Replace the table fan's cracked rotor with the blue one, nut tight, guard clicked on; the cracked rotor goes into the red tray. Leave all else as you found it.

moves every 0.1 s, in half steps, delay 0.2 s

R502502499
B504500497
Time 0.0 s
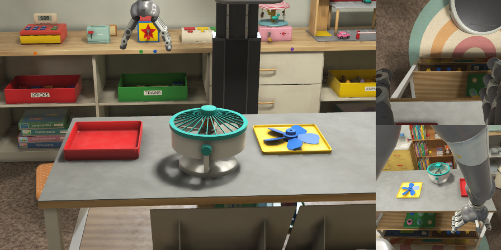C522 R460631793500600500600500496152t500408676i530590678m500590678r470590678e500482832

B515500490
B529500480
B542499471
R498504497 B551498464
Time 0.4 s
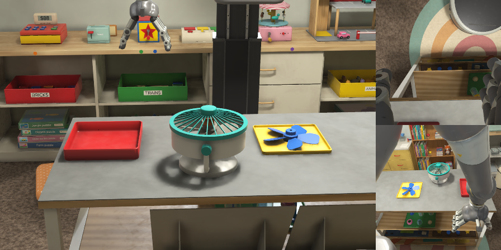C522 R459631791500600500600500494152t500408676i530590678m500590678r470590678e500482830

B556498461
B558498461
B557498462
B551498465
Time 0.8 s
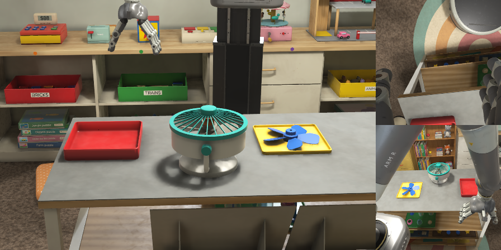C522 R448631780500600500599500483152t500408676i530590678m500590678r470590678e494482815

B542499471
B530499480
B516500489
hold
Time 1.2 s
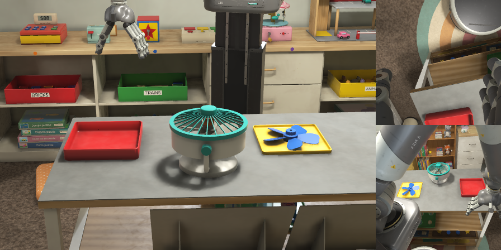C522 R437631770500600500596500473152t500408676i530590678m500590678r470590678e486482800

hold
hold
hold
hold
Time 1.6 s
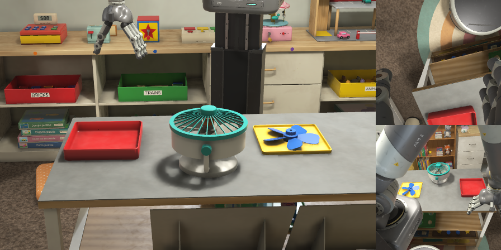C522 R436631770500600500596500472152t500408676i530590678m500590678r470590678e484482798

hold
hold
Ri500502499r500502499
Ri500511495r500511495
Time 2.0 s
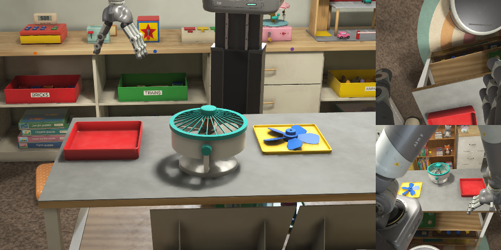C522 R436631769500600500596500472152t500408676i530590678m500590678r470590678e484482798

Ri500517491r500517491
Ri500523487r500523487
Ri500521487r500521487
Ri500518487r500518487
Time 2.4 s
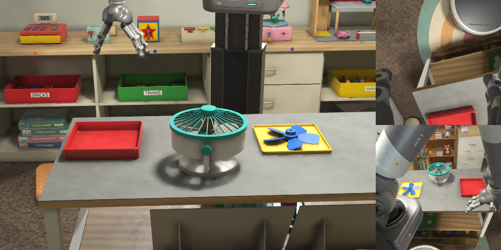C522 R436631769500600500596500472152t500408676i530603672m500590678r470603672e484482798

hold
hold
hold
R510498485500502500500t500508500m500492500
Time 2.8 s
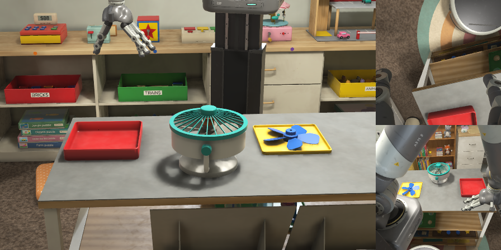C522 R436631769500600500596500472152t500407676i530624658m500590678r470624658e484482798

R519492465t500512500m500488500
R530486445500504500500t500511500m500489500
R537482433500506500500t500509499m500490499
R542478426500508500500t500507499m500490499
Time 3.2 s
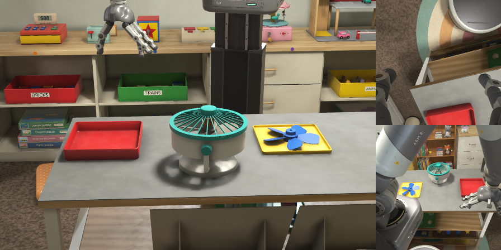C522 R439630764500600500596500471140t500417677i530625657m500580679r470625657e485481796

R544478422500510500500t500507499m500489499
R545478419500510500500t500507500m500488500
R543478420500508500500t500507500m500487500
R542478423500508500500t500508500m500487500
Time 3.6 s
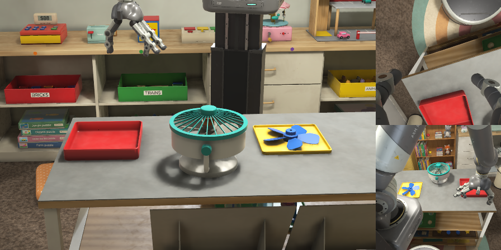C522 R448624747500600500593500464118t500426676i530625657m500567678r470625657e492478788

R544478422499510498500t500509500m500487500
R543478420499512498500t500509500m500487500
R543480420500512500500t500509500m500488500
R544480422500512500500t500509500m500495500
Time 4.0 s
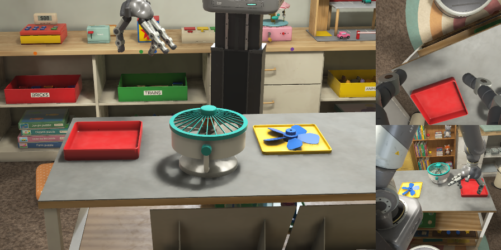C522 R456619732500600500591500458096t500433676i530625657m500553678r470625657e498476780

R546482421500510500500t500510500m500496500
R545484419500510500500t500510500
R545486419499512498500t500510500
R543488420499512498500t500506500m500499500
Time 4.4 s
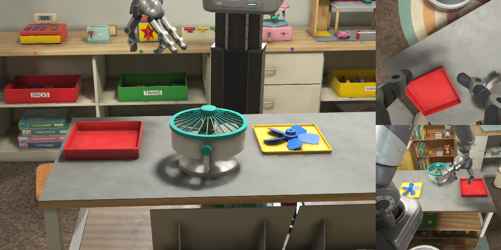C522 R468614712500600500586501449074t500445676i530625657m500542678r470625657e504476772

R543488420500512500500t500509499i500498501m500484497r500498501
R545492419498512501500t500503500i500500499m500499500r500500499
R547494418498512501500t500505500i500500499m500497500r500500499
R546496421500512500500t500502500i500502499m500508501r500502499
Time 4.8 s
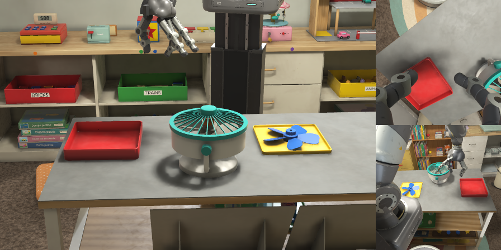C522 R476611696500600501582500442062t500453676i530624658m500538677r470624658e508478763

R545498419499512498500m500505501
R545500419497512499500
R544502418498510501500
R545504419500510500500
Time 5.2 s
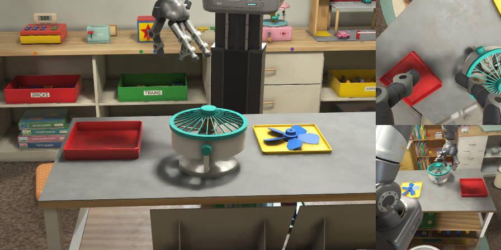C522 R488610676500600500575500434060t500456676i530625656m500540678r470625656e512483753

R545506419500510500500
R545508419498510501500
R545510419497510499500
R545508419497510499500
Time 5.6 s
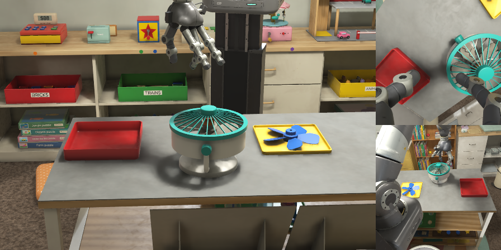C522 R498610658500600501569501428061t500456676i530625657m500541678r470625657e517492742

R545508419498508501500
R543508425500506500500
R539508432500506500500
R529508447497504499500
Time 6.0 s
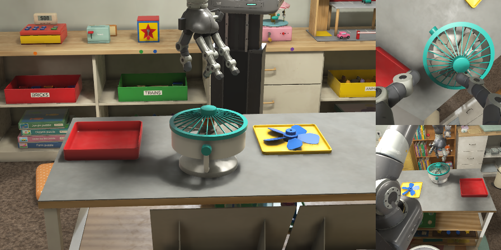C522 R507611642500600500564500423061t500456676i530625657m500541678r470625657e522503731

R519506465497502499500
R509502483
hold
hold
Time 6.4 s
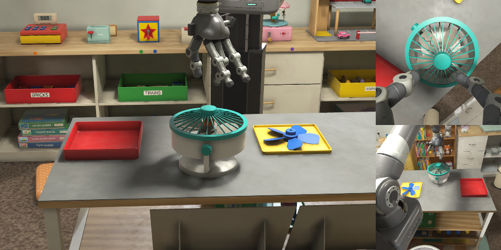C522 R514613630500600501561500421061t500456676i530625657m500541678r470625657e526515723

hold
hold
hold
R500504500
hold
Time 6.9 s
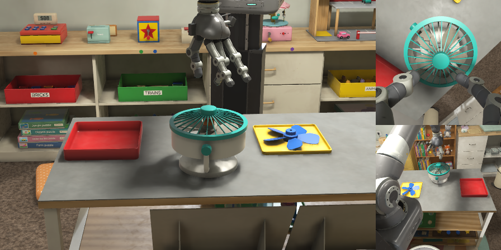C522 R514613629500600500562500421061t500456676i530625657m500541678r470625657e527515723

hold
hold
R501520497
R501538495
R500554493
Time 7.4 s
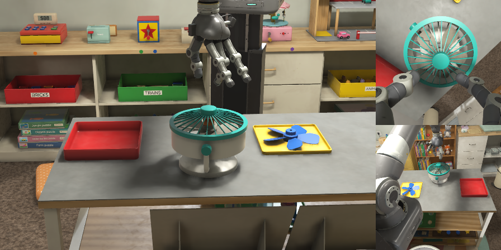C522 R514613629500600500562500421061t500456676i530625657m500541678r470625657e526515723

R500558493
R501560495
R502558499
R500550500
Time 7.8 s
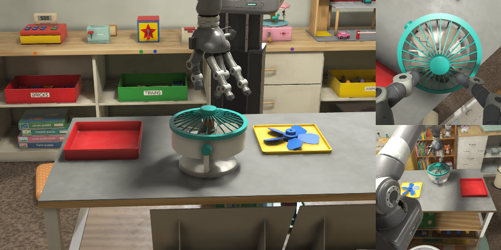C522 R514623628500600500561500421061t500456676i530625657m500541678r470625657e526522720

R500538500
R500528500
R500520500
R500512500
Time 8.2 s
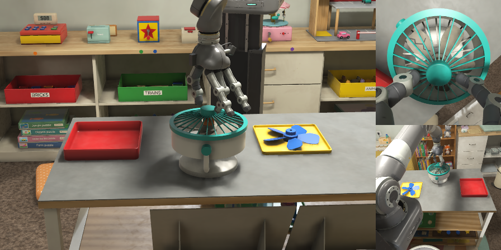C522 R514633628500600500562500421061t500456676i530625657m500541678r470625657e526528718

hold
hold
hold
Rt500505500m500495500
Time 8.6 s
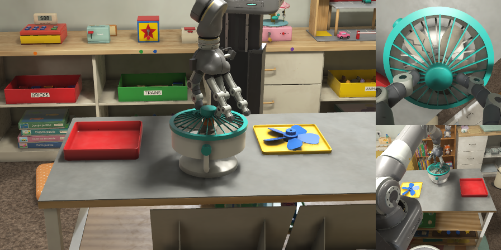C522 R514636628500600500561500421061t500456676i530625657m500541678r470625657e526530718

hold
Rt500505500m500495500
Rt500505500m500495500
Rt500505500m500495500
Rt500505500m500495500
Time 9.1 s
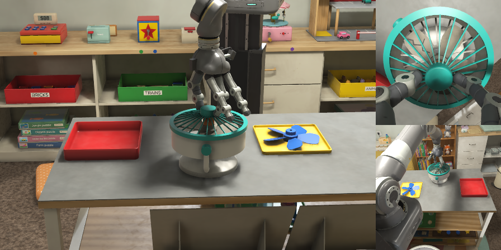C522 R514636628500600500562500421051t500461676i530625657m500536678r470625657e526530718

Rt500505500m500494500
Rt500505500m500494500
Rt500501500m500494499
Rt500507498i500499501m500487496r500499501
Rt500523493i500496503m500465486r500496503
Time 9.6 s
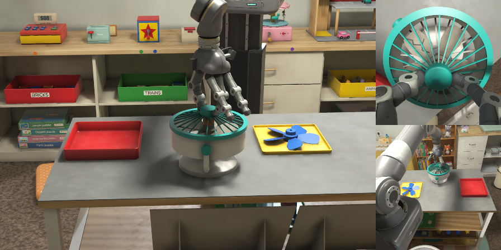C522 R514636627500600500562499421043t500466676i530625657m500533679r470625657e526530718

Rt500536485i500493506m500447472r500493506
Rt500539482i500493506m500443467r500493506
Rt500539482i500492506m500443467r500492506
Ri500492506r500492506
Ri500492506r500492506
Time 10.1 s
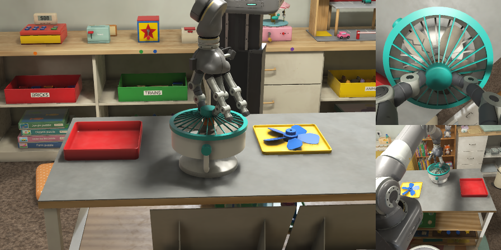C522 R514636628501600499562499421038t500468676i530619662m500530678r470619662e526529718

R500500500i500492505r500492505
R500496500
R500492500
R500486500t500539482i500494503r500494503
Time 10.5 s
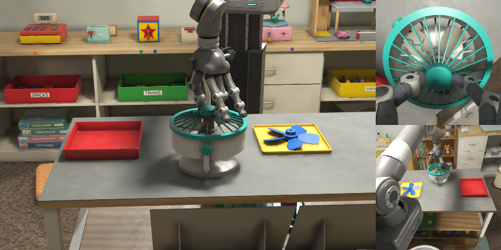C522 R514636628501600499562499421038t500469675i530611668m500530678r470611668e525529718

R498480501i500493504r500493504
R498476501
R501482502i500495502r500495502
R502478499
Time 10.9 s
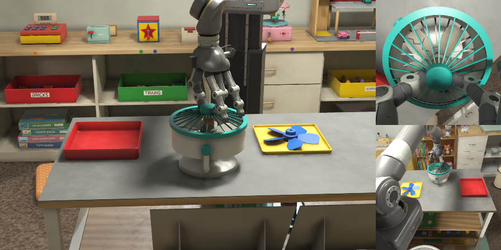C522 R514634627501600499562499421038t500469675i530601673m500530678r470601673e526528718

R501478502
Ri500498501r500498501
hold
hold
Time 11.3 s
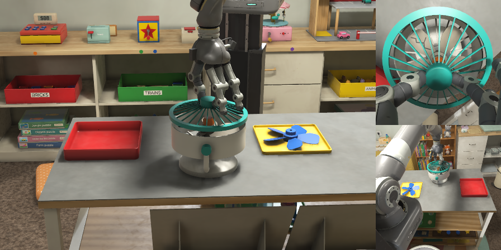C522 R514629628500600500562500421038t500469675i530596675m500530678r470596675e526525719

hold
R497488514500506500500
R494476532500512500500
R487480559500518500500
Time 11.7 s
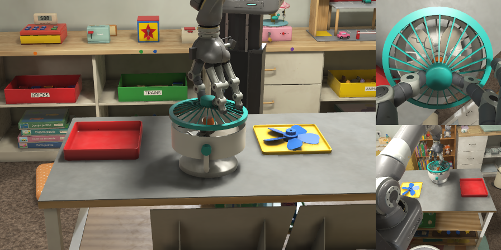C522 R514628628500600500562500421038t500469675i530595676m500530678r470595676e526525719

R481492584500524500500
R478498595500528500500
R476500596500532500500
R479502594502534499500
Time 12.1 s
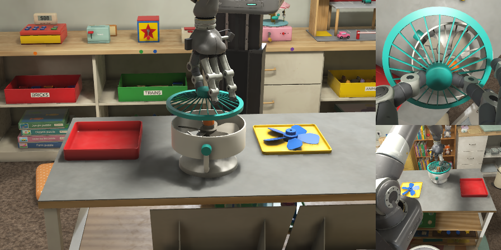C522 R512625637500600500552500415038t500469675i530595676m500530678r470595676e524510726

R480502591503534501500
R481504589503534501500
R481506584502534499500
R481510584502534499500
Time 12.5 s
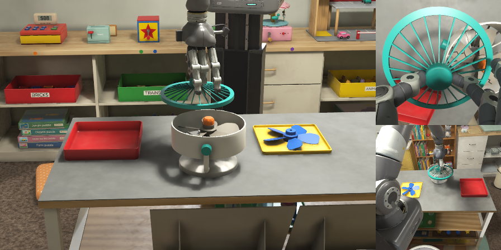C522 R507625661500600499526499404038t500469675i530595676m500530678r470595676e523495737

R479516582502534499500
R482530579502534499500
R485544572503534501500
R488564554503534501500
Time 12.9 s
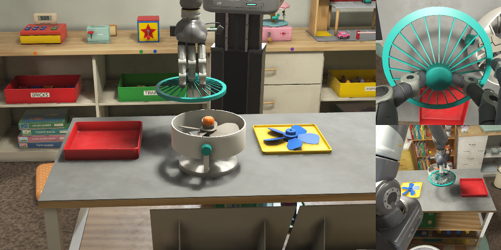C522 R502627679500600499500499400038t500469675i530595676m500530678r470595676e523487744

R494584532500534500500
R497596514500532500500
R499600505500528500500
R500596500500524500500
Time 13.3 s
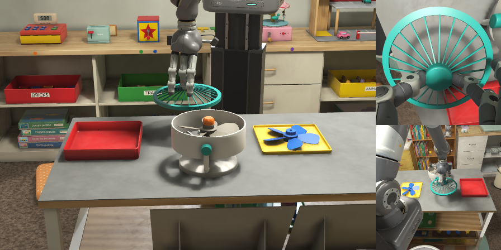C522 R500637691500600500476500403038t500469675i530595676m500530678r470595676e521490742

R499586498500518500500
R500566500500510500500
R503544501
R502530499
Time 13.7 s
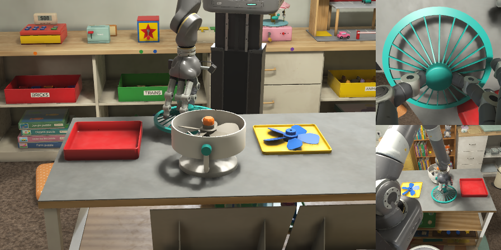C522 R499661692500600501455501410038t500469675i530595676m500530678r470595676e518505731

R500522500
R500512500
hold
hold
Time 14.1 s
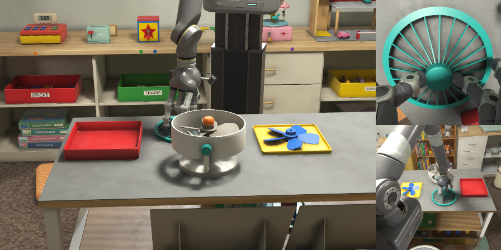C522 R499668692500600500454500411038t500469675i530595676m500530677r470595676e517510728

Rt500521493m500468488
R500504500502500499500t500501500m500499500
Rt500498500m500501500
R500504500t500498500m500502500
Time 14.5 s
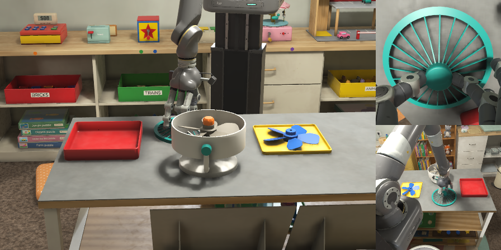C522 R499669692500600499454499411038t500469675i530595676m500530678r470595676e517510728

Rt500497500m500502500
Rt500493500i500509496m500507500r500509496
Rt500492500i500517491m500507500r500517491
Rt500494500i500518489m500506500r500518489
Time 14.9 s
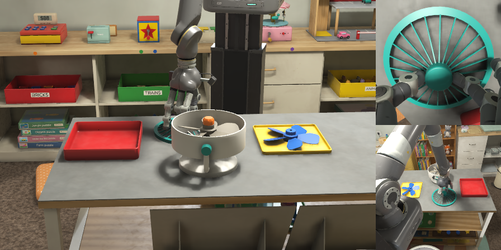C522 R499669692500600500454500411044t500466676i530595676m500533678r470595676e517511728

Rt500497500i500515490m500502500r500515490
Ri500513490r500513490
R500490500i500510492m500499500r500510492
R500470500
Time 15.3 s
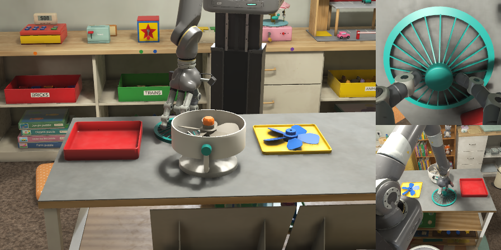C522 R499669692500600500454500411058t500459676i530614666m500540678r470614666e517511728

R501444502500514500500i500503497r500503497
R500420500498538501500i500502498r500502498
R500408500498558501500
R501404497500572500500
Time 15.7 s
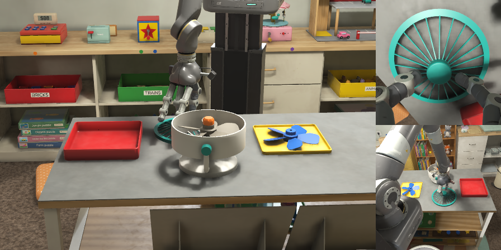C522 R499662692500600500450500413057t500459676i530623658m500539678r470623658e519505731

R502408487500582500500
R507420473501584502500
R512438453503584501500
R515460435503584501500
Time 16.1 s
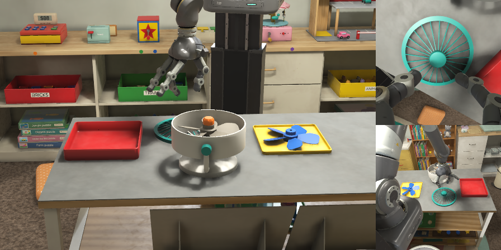C522 R499641691499600498413498451057t500459676i530625657m500539678r470625657e530491738

R517480424501584502500
R518496421501584502500
R518500421501584502500
R518502421501582502500
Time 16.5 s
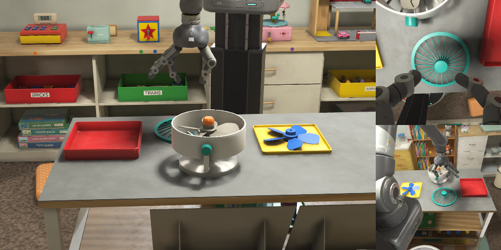C522 R503630678498600500401498514057t500459676i530625657m500539678r470625657e545492735

R517502420499582503500
R517502420499584503500
R519500416501584502500
R519500411501582502500
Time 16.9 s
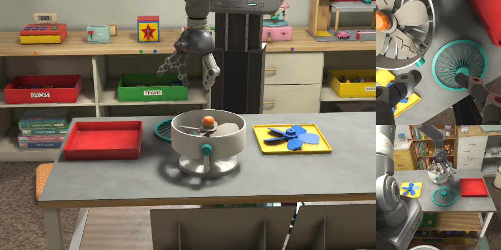C522 R507630661498600503430496571057t500459676i530625657m500539678r470625657e555506726

R518502410500578500500
R517502413500570500500
R515500423498558501500
R512500442497540499500
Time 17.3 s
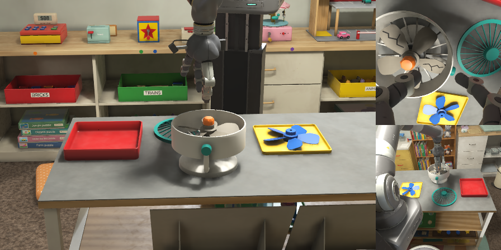C522 R511629641499600506486494599057t500459676i530625657m500539678r470625657e557525717

R507500461497524499500
R499502482
hold
hold
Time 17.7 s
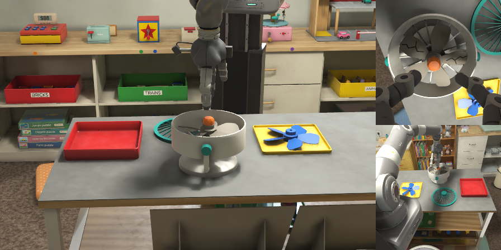C522 R514629629501600506518494598057t500459676i530625657m500539678r470625657e550539713

R500500500
hold
Rt500502500m500498500
R500514500t500505500m500495500
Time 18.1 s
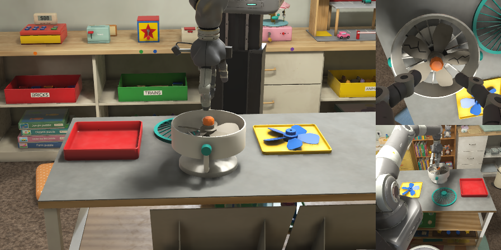C522 R514629627501600505520495598057t500459676i530625657m500539678r470625657e550540713

R499530498
R497546499t500505500m500495500
R497554499t500501500m500499500
R500548500t500507499i500498502m500489498r500498502
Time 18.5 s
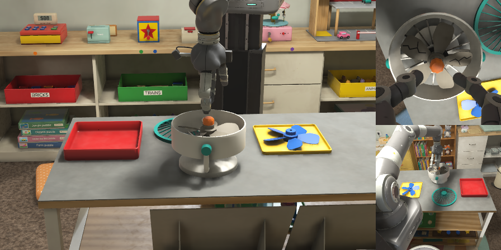C522 R514633627501600505520495598049t500462676i530625657m500535678r470625657e549541713

R500536500t500501500i500501500m500499500r500501500
R500526500t500507499i500498501m500490498r500498501
R500520500t500500501i500500499m500502501r500500499
R500512500i500501499m500503501r500501499
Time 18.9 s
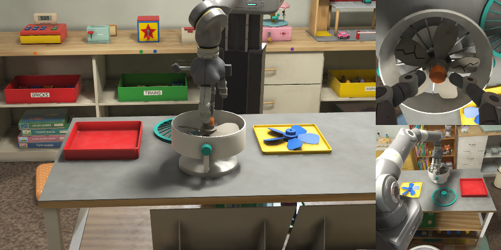C522 R514642627501600505520495598040t500466675i530625657m500529677r470625657e548547712

R500506500
hold
Ri500504496r500504496
Rt500503500i500502498m500498500r500502498
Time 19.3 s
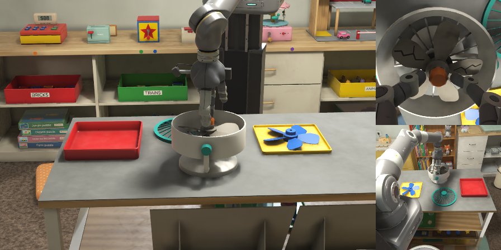C522 R514644627501600505520495598041t500467676i530622659m500531678r470622659e547549712

Rt500506500m500495500r500502498
hold
Rt500506500m500495500
Rt500506500m500495500
Rt500506500m500495500
